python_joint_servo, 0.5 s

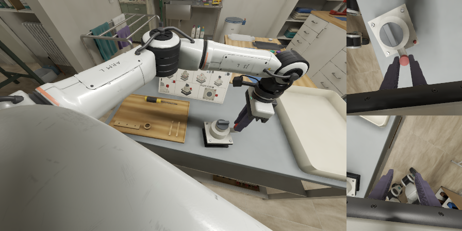R joints 106 73 -80 122 -72 109 -75, 340 -320 265, 0 0 -100, -80 -60 0, 56. L joints 92 -2 -96 65 -86 85 -8, 500 -53 118, 0 0 -100, 96 27 0, 24. Torso joints 375. Base. Head 32 52. Camera 133 40 527, 52 32 -79, 53 -85 0
right.servo_j([1.845, 1.275, -1.393, 2.131, -1.255, 1.898, -1.302])
right.gripper.move(0.056)
left.servo_j([1.605, -0.026, -1.671, 1.129, -1.499, 1.490, -0.145])
left.gripper.move(0.024)
torso.move(0.375)
base.move(0.000, 0.000, 0.000)
head.move(0.558, 0.914)

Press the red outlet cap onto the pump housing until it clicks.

right.servo_j([1.843, 1.273, -1.394, 2.125, -1.257, 1.898, -1.306])
left.servo_j([1.586, -0.032, -1.682, 1.116, -1.508, 1.474, -0.153])
left.gripper.move(0.000)
